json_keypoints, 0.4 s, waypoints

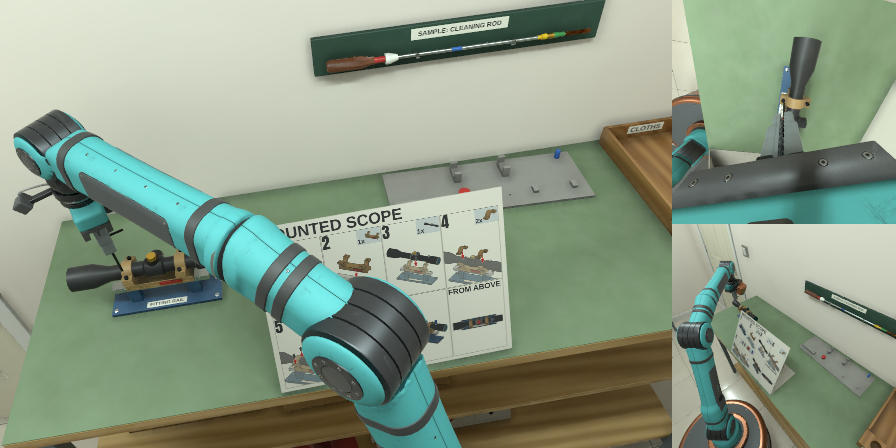R 578 553 1046, 0 0 -100, 93 37 1, 4. Base. Camera -147 204 1757, 70 -6 -72, -15 -99 -7
{"arm": {"points": [577.1, 552.7, 1166.3, 566.7, 548.6, 1046.2, 588.6, 557.5, 1046.3]}, "base": [0.0, 0.0, 0.000]}

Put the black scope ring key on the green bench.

{"arm": {"points": [622.2, 558.4, 1153.4, 614.6, 574.1, 1034.0, 638.4, 578.8, 1035.6]}, "base": [0.0, -0.3, 0.000]}
